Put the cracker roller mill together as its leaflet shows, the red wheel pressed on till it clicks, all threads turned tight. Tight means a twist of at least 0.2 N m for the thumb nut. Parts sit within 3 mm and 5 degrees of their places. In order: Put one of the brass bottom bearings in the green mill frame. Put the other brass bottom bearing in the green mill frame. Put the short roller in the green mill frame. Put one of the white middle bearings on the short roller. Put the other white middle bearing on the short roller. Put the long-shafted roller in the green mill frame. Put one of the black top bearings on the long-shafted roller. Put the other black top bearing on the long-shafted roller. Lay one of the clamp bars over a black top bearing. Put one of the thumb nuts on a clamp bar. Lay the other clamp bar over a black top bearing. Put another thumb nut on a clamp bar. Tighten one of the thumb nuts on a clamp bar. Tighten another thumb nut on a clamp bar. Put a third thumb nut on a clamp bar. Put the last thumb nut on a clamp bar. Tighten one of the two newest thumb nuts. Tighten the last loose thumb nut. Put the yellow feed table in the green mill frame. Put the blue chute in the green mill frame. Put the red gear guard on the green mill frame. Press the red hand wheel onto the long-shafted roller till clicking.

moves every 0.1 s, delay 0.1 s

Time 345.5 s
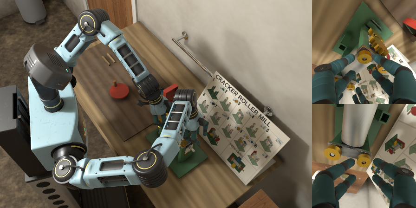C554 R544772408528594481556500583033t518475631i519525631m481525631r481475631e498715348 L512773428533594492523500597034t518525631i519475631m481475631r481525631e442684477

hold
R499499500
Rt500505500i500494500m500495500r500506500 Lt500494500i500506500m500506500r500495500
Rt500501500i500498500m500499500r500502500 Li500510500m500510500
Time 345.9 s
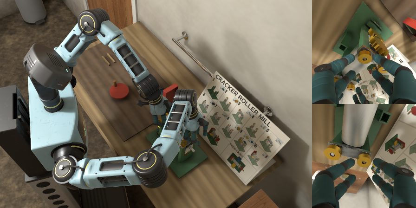C554 R544772408528594481556500583033t518476631i519525631m481525631r481476631e498715348 L511773428533594492523500597034t518525631i519475631m481475631r481525631e442684477

Rt500504499i500493498m500493499r500508498 Lt500494500i500505500m500505500r500495500
Rt500505500i500495500m500496500r500505500 Lt500494500i500505500m500505500r500495500
Rt500504500 Lt500499500i500501500m500503500r500495500
Rt500499501i500502501m500497501r500503501 Lt500497499i500504499m500503499r500497499
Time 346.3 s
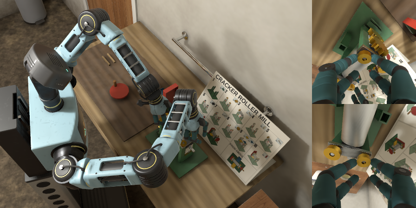C554 R544772408528594481556500583023t518480631i519519631m481519630r481482630e498715348 L511773428533594492523500597022t518519632i519481631m481483631r481518631e442684477

Rt500498500m500497500 Lt500493497i500510496m500508497r500493497
Rt500501500i500499500m500501500r500501500 Lt500488496i500516494m500513495r500488495
Rt500506498i500491497m500495498r500506497 Lt500488495i500517493m500513494r500487494
Rt500510497i500485495m500489496r500512495 Lm500509496r500491497
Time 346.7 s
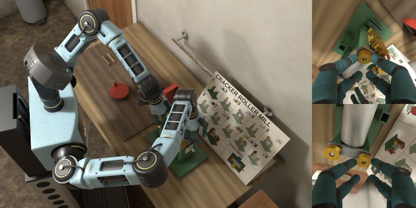C554 R544772408528594481556500583024t518480631i519520631m481517631r481484631e498715348 L512773428533594492523500597020t518519631i519483631m481492628r481509628e442684477

Rt500511496i500483494m500485495r500515494
Rm500489496r500510496 Lm500504498r500496498
R498499500500502500500t500511496i500484494 L499499500500502500500r500496498
R497499499500514500500r500505498 L498499498500513500500
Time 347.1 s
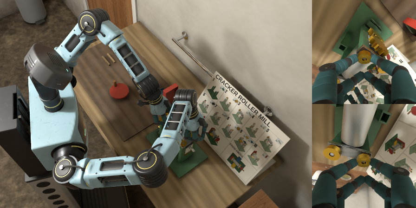C554 R544772408528594481556500583020t518482630i519518631m481507627r481495627e498715348 L512773428533594492524500597019t518518631i519483631m481494627r481507627e442684477

R496499498500528500500 L497499497500528500500
R494499498500544500500 L496499496500544500500
R493499498500556500500 L495499496500556500500
R492499498500563500500 L494499496500562500500
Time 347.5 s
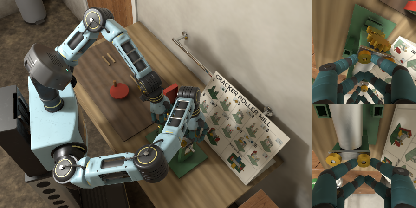C554 R543773407519594472583500556020t518482630i519518631m481507627r481495627e498716353 L511773427527594481559500581019t518519631i519483631m481494627r481507627e445689485

R492499500500565500500 L493499497499564500500
R492499501499565500500 L493499499499565500500e519540515
R492499502499565500500 L493499500499565499500
R493499504500565499500 L493499501499565499500
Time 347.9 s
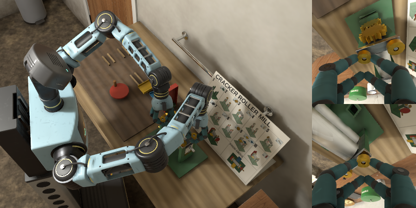C554 R539773406492594467598501478019t518482630i519517631m481507627r481495627e498719362 L508773425504594467599500514020t518518630i519482631m481494627r481507627e451704496

R493499505500565499500 L493499502500565500500
R495499506500565499500 L494500504500565500500
R496499507500565500500 L494500505500566500500
R498499507500565500500e502501481 L496500506500565500500
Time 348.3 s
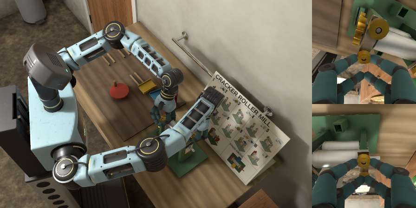C554 R537773408471594482551500414020t518482630i519517631m481507627r481495627e499723364 L505773426479594473578500438019t518518630i519482631m481494627r481507627e458714492

R499499508501565500500e502498472 L497499506500565499500
R501499507501565500500 L498499506500565499500
R502499507501565500500 L500499507500565499500e507501468
R504499506500566500500 L501499506501565499500e504498472
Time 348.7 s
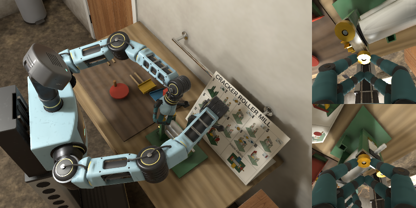C554 R536773411467594509473500404020t518482630i519518631m481507627r481495627e500722355 L504773429466594496508499400019t518518630i519482631m481494627r481507627e463719481

R505499505500566500500 L502499506501566499500e502496478
R506499504501565499500 L504499505501566499500e500495485
R507499502501565499500 L505499504501565499500e499493491
R507499501501565499500 L506499503500565499500e498492498
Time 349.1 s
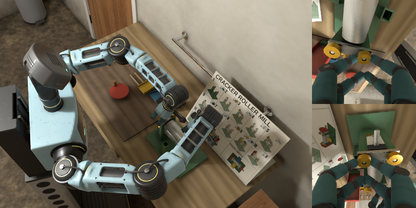C554 R538773414484594529411500454019t518483630i519518631m481507627r481495627e498720341 L505773432474594522433499426019t518518630i519482631m481494627r481507627e464718474

R507499500501565500500 L506499502500565499500
R507499498501565500500 L507499500500566499500
R506499496501565500500 L507499499500566499500
R505499495500565499500e491471509 L506499497500565499500
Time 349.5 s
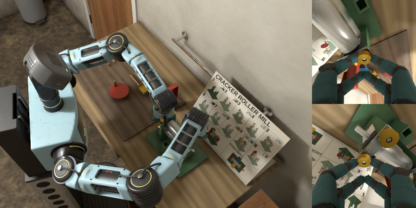C554 R542773414511594532406500533019t518483630i519519631m481507627r481495627e494714333 L508773433499594534400500498019t518518630i519483631m481494627r481507627e463715475

R504499495500563499500e492470519 L505499496500564499500
R502499495500556499500 L504499495501556500500
R501499495500545500500 L503499495501545500500
R500498496500528500500t500509497i499482493 L501499496500528500500
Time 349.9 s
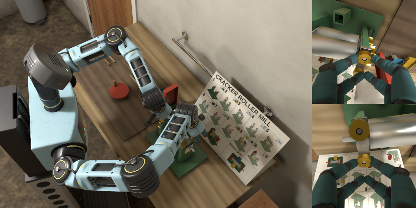C554 R544773412530594516454500589019t518483630i519518631m481507627r481495627e491704337 L510773432523594526426500567019t518519630i519483631m481494627r481507627e461713484

hold
hold
hold
hold
Rt500505499i500491497m500498499r500502499 Lt500494498i500508497m500502499r500498499
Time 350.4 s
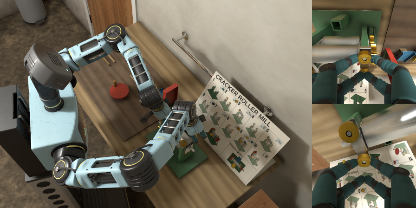C554 R544773411532594510470500595020t518482630i519518631m481507627r481495627e490701341 L511773432527594521439500579019t518519631i519483630m481494627r481507627e460714487

Rt500501500i500501500m500501500r500501500 Lt500501500i500501500m500499500r500499500
Rt500498500i500502500m500502500r500498500 Lt500502500i500498500m500498500r500502500
Rt500496500i500504500m500504500r500496500 Lt500504500i500496500m500496500r500504500
Rt500493500i500506500m500510502r500487502 Lt500506500i500493500m500489502r500511502
Rt500495500i500506500m500512502r500485503 Lt500506500m500486503r500513503
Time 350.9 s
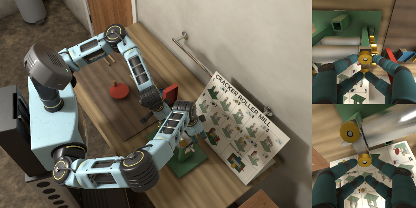C554 R544772411532594510470500595027t518479631i519522631m481511628r481492627e490701341 L511773431527594521439500579026t518523631i519480631m481491627r481510627e460714487

Ri500502500m500511502r500487503 Lt500501500m500488503r500512503
R499500501m500508502r500491502 Lm500491502r500508502
Lr500505501
Rm500503501r500497501
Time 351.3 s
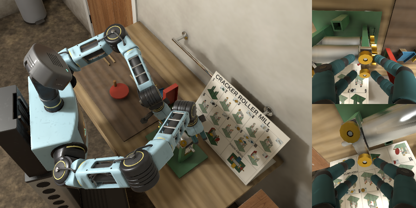C554 R544773411532594510470500595034t518475631i519526631m481523630r481478631e490701341 L511773431527594521438500579034t518526631i519475631m481478630r481522630e460714487

hold
L499499501r500501500
Rr500499500
Lm500499500
R498499501500496500500 L498499501500495500500
R498499501500487500500 L497499501500487500500
R497499503500472500500 L496499502500472500500
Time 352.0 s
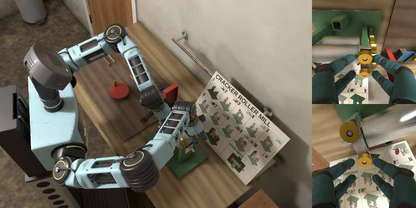C554 R544773411532594510468500595034t518475631i519525631m481524631r481475631e491701341 L511773432526594521437500578034t518525631i519475631m481475631r481524631e460713487

R496498504500455500500 L495499503500455500500
R495499504500443500500 L494499503500443500500
R494499504501437500500 L493499502501438500500
R493500503501435500500 L493499501501437500500e505504476
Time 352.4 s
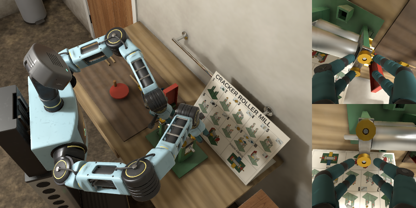C554 R543772413523594524428500569034t518475631i519525631m481525631r481475631e492707335 L509773433513594531408500539034t518525631i519475631m481475631r481524631e462714480

R493499503501435500500 L492499500500437499500
R492499502501435500500 L492499500500436499500
R491499501500435499500 L492500499500436499500
R492500499501435499500e511514527 L493500498500436500500
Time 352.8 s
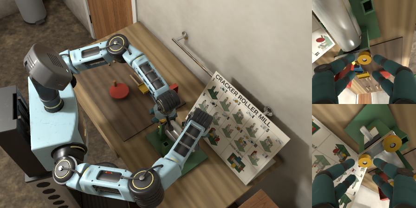C554 R540772414498594534400499495034t518475631i519525631m481525631r481475631e496716334 L506772432487594531408500461034t518525631i519475631m481475631r481525631e464716474

R492500498500435500500 L494500496500437500500
R493500497500435500500 L495499495500437500500
R493499496500435500500 L496499494500436500500
R495499495500435500500 L497499495500436500500e496498522
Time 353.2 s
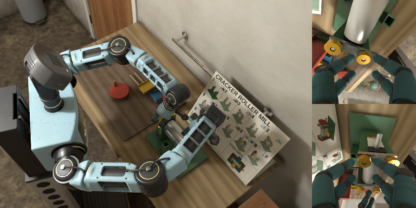C554 R538772412474594522435500424034t518475631i519525631m481525631r481475631e499721345 L504773430469594512464500407034t518525631i519475631m481475631r481525631e464718475

R496499494500435500500 L499499494500436500500
R498500494500435499500 L500499495500436500500
R499500494500435499500 L501499495500436500500
R501499494499435499500 L503499496499436500500
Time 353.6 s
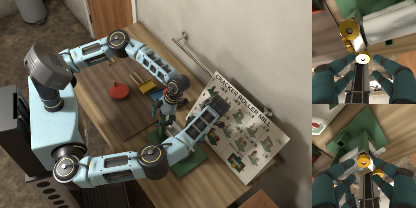C554 R537772410465594497511501401034t518475631i519525631m481525631r481475631e499723359 L504773427470594486542500409034t518525631i519475631m481475631r481525631e462717484

R502499494499435499500 L504499496499436500500e484484527
R503499495499435499500 L504499497499436500500
R504499495500435499500e499490499 L505499498500436500500
R505499496500435500500e498487492 L505499499500436500500
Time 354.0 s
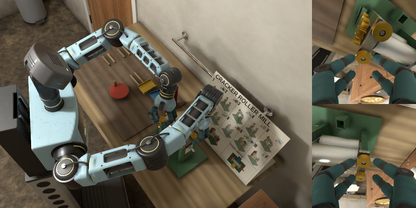C554 R538772407479594473580501440034t518475631i519525631m481525631r481475631e498722365 L507773426489594468595500468034t518525631i519475631m481475631r481525631e456711494

R506500497500436500500e499488486 L506500500500436500500
R505500499500442500500 L505500501499443500500
R503500500500454500500 L503500502499455500500
R502500501500470500500 L502500502500470500500
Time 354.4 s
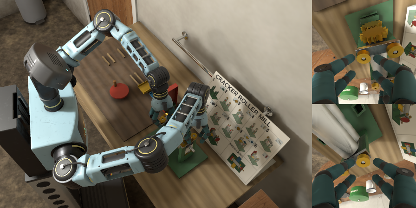C554 R541772406505594466599501515034t518475631i519525631m481525631r481475631e498717360 L510773426515594470590500544034t518525631i519475631m481475631r481525631e449700495

R500500501500485500500 L500500501500485500500
hold
hold
hold
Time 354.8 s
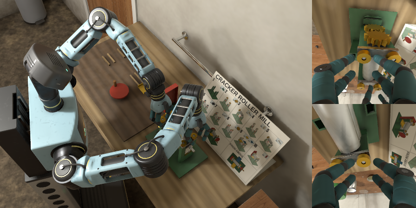C554 R542773407514594468591500541034t518475631i519525631m481525631r481475631e498717357 L510773426523594474575500566034t518525631i519475631m481475631r481525631e447695492

hold
hold
Rt500505500i500494500m500494500r500506500 Lt500495500i500505500m500505500r500495500
Rt500511500i500488500m500488500r500512500 Lt500489500i500511500m500511500r500489500
Rt500511500i500488500r500512500 Lt500489500i500511500m500511500r500489500
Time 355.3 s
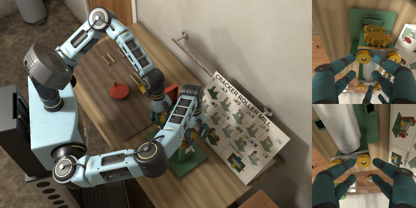C554 R542773407514594468591501541028t518478631i519522631m481522631r481478631e498717357 L510773426522594474575500566029t518522631i519477631m481477631r481522631e447695492

Rt500501500i500497499m500497499r500504499 Lt500499500i500503500m500503500r500498500
Rt500504498i500492496m500495497r500506497 Lt500496498i500508497m500505498r500495498
Rt500508496i500485493m500490495r500510494 Lt500492496i500514494m500509495r500491495
R499500500500502500500t500509496m500489495r500510495 L499500500500502500500t500490496i500515494m500511495r500488495
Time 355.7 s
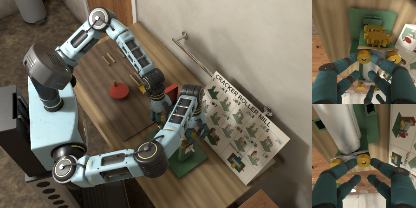C554 R542773407514594468591501541021t518481631i519518631m481513629r481487630e498717357 L510773426522594474575500566021t518518631i519481631m481486630r481514630e447695492

R498499499500513500500t500512496i500484494m500490496r500510496 L498499499500513500500t500489496i500517493m500511496r500489496
R496499499500528500500r500505498 L497499498500527500500m500506498r500494498
R495499499500544500500 L495499498500543500500i500517494
R494499500500555499500t501511497 L493499498500554499500
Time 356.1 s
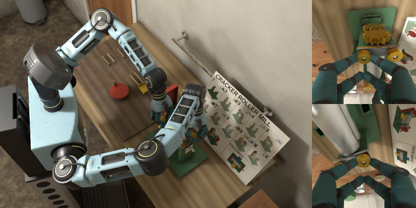C554 R541773406506594466598501520020t518482630i519517630m481506627r481494627e498717358 L510773426516594471587500549019t518518630i519482631m481493627r481506627e449698494

R493499501500561499500 L493499499500560499500
R493499502500563499500 L493500500500562500500
R493500503500564500500 L493500501500563500500
R495500504500564500500 L493499502499563500500e518519476
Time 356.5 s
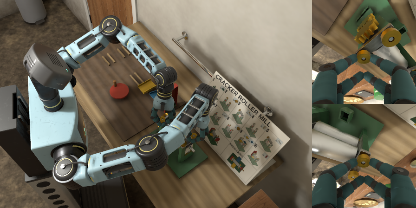C554 R538773407482594471585500448020t519481631i519517631m481506627r481494627e498721364 L507773425492594468597500477020t518517630i519481631m481493627r481506627e455710496

R496500505500564500500 L494499504499564500500
R497499506500564500500 L495500504500564500500
R498499506500564500500e502499474 L496500505500563499500
R500499506500565500500 L497500505500563499500
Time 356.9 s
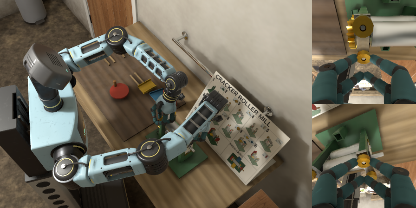C554 R536773409466594493522500402020t519482631i519518631m481506627r481494627e499723362 L504773427471594482551500414020t518517630i519481631m481493627r481506627e461717487

R501500506500565500500 L498500506500563499500
R502500505500564500500 L500499506501563500500
R504499504501564500500 L501499506501563500500
R505499503501564500500 L503500505501564499500
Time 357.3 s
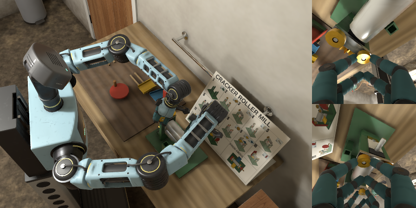C554 R537773412471594518445500416020t519482631i519518631m481506627r481494627e500722349 L504773430467594508476500403020t518517630i519481631m481493627r481506627e464719477

R505499502501564499500e490487466 L504500504500564499500
R505499501500563500500 L504499503500562499500e498491496
R505499500501556500500 L504499502500555499500e497490501
R504499499501545500500 L504499501500544499500
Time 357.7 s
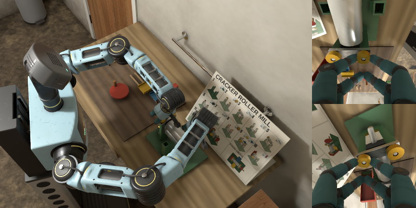C554 R539773414494594533402500481020t519482631i519518631m481506627r481494627e497718336 L505773433482594529414500448020t518517630i519481631m481493627r481506627e464718474

R502499499501527500500 L502499500500527500500
R500499499500512500500 L501499499500513500500
Lt500491497i500519492
hold
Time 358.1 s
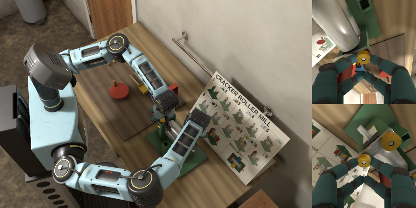C554 R541773414504594534401500513020t519482631i519518631m481506627r481494627e495715332 L507773433492594533402499478019t518517630i519481631m481493627r481506627e464716475

hold
R500499499500508500500t500518492i501472486m500485492r500515492 L499499498500507499500t500482493i500529485m500515492r500486492
R500499498500516500500t500527485i501459474m500473481r500527481 L500499498500515499500t500473486i500541473m500527481r500473481
R501499498500521499500t500529483i501456469m500470477r500530477 L501499498500521499500t500470484i500544469m500529478r500471478
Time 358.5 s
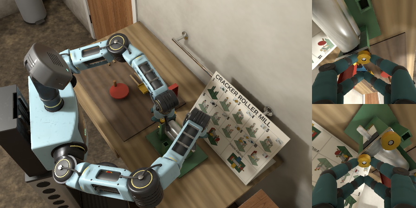C554 R541773414506594534402500518019t519483630i519518631m481505626r481495626e494714332 L507773433494594534401499483019t518517630i519482631m481495626r481505626e463715475

R500499498500521499500t500530483i501455468m500470477r500530477 L501499498500522499500t500470483i500545467m500529477r500470477
R500499498500519500500t500529484i501455468 L501499498500520499500
R500499498500517500500i501455468 L501499498500518500500
R500499498500515500500i501455468 L501499498500516500500
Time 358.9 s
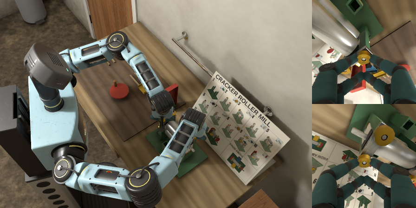C554 R542773414514594531409500542018t518484630i519518631m481505626r481495626e493712332 L508773434503594534400500508018t518516630i519483631m481495626r481504626e463715477

R500499499500514500500 L500499498500516500500
R500499499500514500500 L500499498500515499500
R500499498500515500500 L500499498500515499500
R499499498500515499500 L500499498499516499500
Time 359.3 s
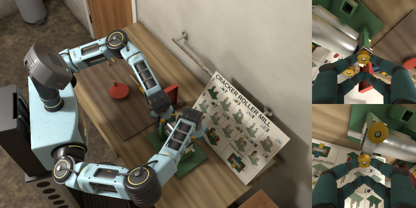C554 R543773413519594528418500557018t518484630i519518631m481505626r481495626e493710332 L509773433509594534404499527018t518516630i519482631m481495626r481504626e462714479

R499499499499515499500 L500499498499516500500
R499499499499514500500 L500499497500516500500
R500499498500514500500 L500499497500516500500
R500499498500515500500 L500499497500516499500
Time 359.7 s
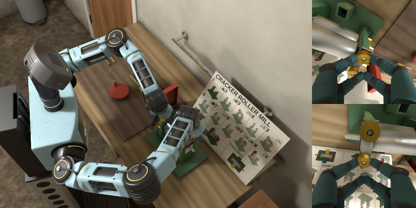C554 R543773413524594524430500571018t518484630i519517631m481505626r481495626e492707334 L509773433515594531411499545018t519516630i519482631m481495626r481504626e462714481

R500499498500515500500 L500499497500516499500
R500499498500515500500e499491510 L500499497500516500500
R500499498500515499500 L500499497499516500500
R500498498499515499500 L499499497499511500500
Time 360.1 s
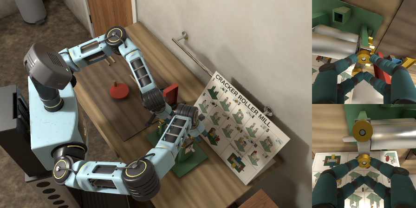C554 R543773412528594520443500582018t517484630i519518631m481505626r481495626e492705335 L510773433520594528421499561018t519516630i519482631m481495626r481504626e461714483

R499499499499514500500 L499499498
R499499499500510500500
hold
hold
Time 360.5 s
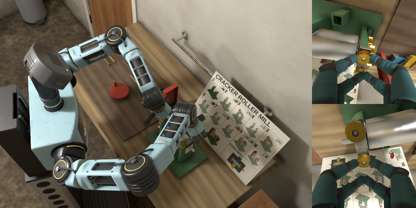C554 R544773412531594515455500589018t517483630i519517631m481505626r481495626e491703338 L510773433522594526425500566018t519516630i519482631m481495626r481504626e461714485

hold
Rt501523489i500464479m500476484r500524484 Lt499477489i501537477m500523484r500477484
Rt500508497i500487495m500491495r500509495 Lt500492498i500514495m500509496r500492496
Rt500499500i500501500m500501500r500499500 Lt500501500i500499500m500499500r500501500
Rt500497500i500503500m500503500r500497500 Lt500503500i500497500m500497500r500503500
Rt501496500i500505500m500504500r500496500 Lt500504500i500495500m500495500r500504500
Rt501492500i500507500m500513502r500487502 Lt499507500i500493499m500488502r500513502
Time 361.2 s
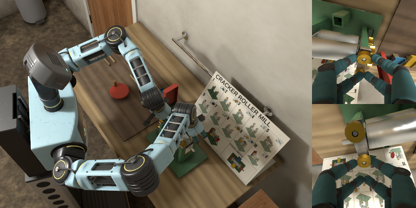C554 R544773412531594515456500590024t517480631i519521631m481508627r481492627e491703338 L510773432522594526425500566024t520520630i519479631m481492627r481507627e461714485

Rt501495500i500506500m500514503r500486503 Lt499508500i500496499m500486503r500514503
R499499500t501498500i500502500m500513503r500487503 Lt499503500i500498500m500488503r500513503
Rm500508502r500492502 Lm500492502r500508502
Rr500495502
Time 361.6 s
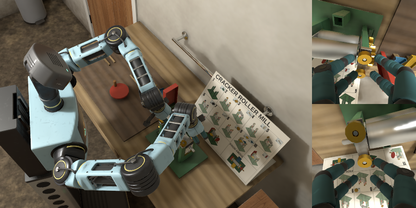C554 R544773412531594515457500590035t518475631i519526631m481521630r481479630e491703338 L510773432522594525425500566035t519526631i519475631m481479630r481521630e461714485

R499498501m500503501 L499497501m500497501r500503501
R499492501 L499487502
R499486501 L500475506500499500500
R498481500 L501468515500496500500
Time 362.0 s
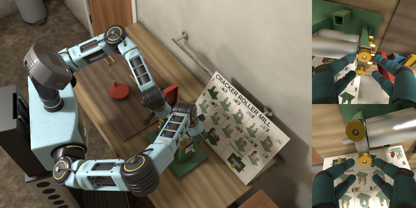C554 R544771412531594515457500590034t518475631i519525631m481525631r481475631e491702338 L510771433523594526425500566035t519525631i519475631m481476631r481524631e460713485

R498481500 L502468527500493500500
R498487500 L506474546500489500500
R499494501 L509483561500485500500
L510497567500483500500
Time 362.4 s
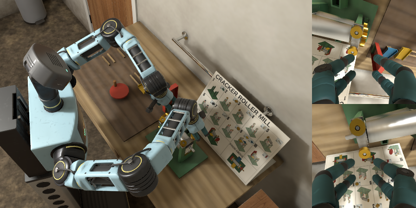C554 R544766411531594515457500590034t518475631i519525631m481525631r481475631e490701337 L512760444520594527419500559034t519525631i519475631m481475631r481525631e457709490

L509510563501484500500
L506518549501488500500e491509522
L504519534501491500500e494507514
L501513519
